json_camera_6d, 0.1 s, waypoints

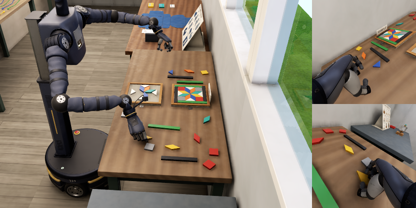R -54 179 1631, 34 73 59, 25 53 -81, 15, tips 17 25 106, 17 67 108, 6 44 74, -10 40 66, -21 39 60. L 61 -366 2204, -7 96 28, -94 -16 29, 19, tips 17 -23 106, 17 -70 108, 6 -44 74, -10 -40 66, -22 -39 59. Base. Camera 1095, 0 -81 -58
{"right": {"position": [-0.054, 0.179, 1.631], "rotation": [0.905, -0.426, 0.003, 0.253, 0.533, -0.807], "gripper": 0.015, "thumb": [0.017, 0.025, 0.106], "index": [0.017, 0.067, 0.108], "middle": [0.006, 0.044, 0.074], "ring": [-0.010, 0.040, 0.066], "little": [-0.021, 0.039, 0.060]}, "left": {"position": [0.061, -0.366, 2.204], "rotation": [-0.320, 0.244, -0.916, -0.945, -0.157, 0.288], "gripper": 0.019, "thumb": [0.017, -0.023, 0.106], "index": [0.017, -0.070, 0.108], "middle": [0.006, -0.044, 0.074], "ring": [-0.010, -0.040, 0.066], "little": [-0.022, -0.039, 0.059]}, "base": [0.000, 0.000, 0.000]}

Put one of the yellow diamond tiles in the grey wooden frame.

{"right": {"position": [-0.054, 0.179, 1.631], "rotation": [0.905, -0.426, 0.003, 0.253, 0.534, -0.807], "gripper": 0.015, "thumb": [0.017, 0.026, 0.106], "index": [0.018, 0.065, 0.106], "middle": [0.006, 0.044, 0.073], "ring": [-0.010, 0.040, 0.065], "little": [-0.022, 0.039, 0.059]}, "left": {"position": [0.060, -0.366, 2.204], "rotation": [-0.320, 0.244, -0.916, -0.945, -0.157, 0.288], "gripper": 0.020, "thumb": [0.017, -0.023, 0.107], "index": [0.017, -0.070, 0.108], "middle": [0.006, -0.044, 0.074], "ring": [-0.010, -0.041, 0.065], "little": [-0.021, -0.038, 0.058]}, "base": [0.000, 0.000, 0.000]}
